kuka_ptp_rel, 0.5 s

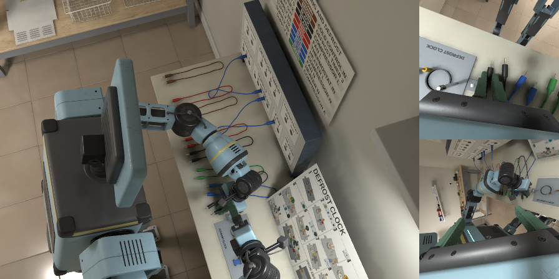R joints -17 109 53 110 -23 65 -165, 407 -232 388, 2 84 -55, 23 -54 -81, 110. L joints 93 -6 -93 59 105 -89 -109, 398 -92 15, -50 -6 -86, -12 99 0, 12. Torso joints 458. Base. Camera 257 -527 1623, 10 41 -91, 96 -29 -2

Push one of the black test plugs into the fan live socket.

R: PTP_REL {A1 -0.07, A2 0.09, A3 -0.02, A4 0.04, A5 0.00, A6 -0.11, A7 0.01}
L: PTP_REL {A1 4.04, A2 9.03, A3 2.64, A4 10.79, A5 3.43, A6 3.54, A7 14.47}
L: GRIP(0.0)
